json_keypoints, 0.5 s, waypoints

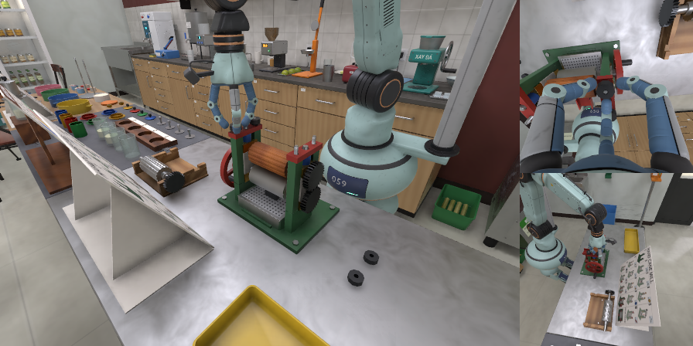R 402 -134 229, -1 0 -100, -59 -81 0, 35, tips 0 -25 146, 22 12 146, -22 13 147. Base. Camera 751 278 424, -61 -59 -52, -69 72 -1
{"arm": {"points": [403.4, -134.9, 349.1, 418.6, -112.3, 229.1, 386.2, -156.4, 229.2], "thumb": [0.0, -25.0, 146.2], "index": [22.2, 12.4, 146.4], "middle": [-22.1, 13.1, 146.5]}, "base": [0.0, 0.0, 0.000]}

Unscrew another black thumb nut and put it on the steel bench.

{"arm": {"points": [402.8, -135.4, 348.2, 422.9, -132.4, 228.1, 381.5, -136.3, 228.3], "thumb": [0.0, -18.2, 146.2], "index": [15.6, 9.2, 146.5], "middle": [-15.5, 9.0, 146.6]}, "base": [0.0, -0.1, 0.000]}
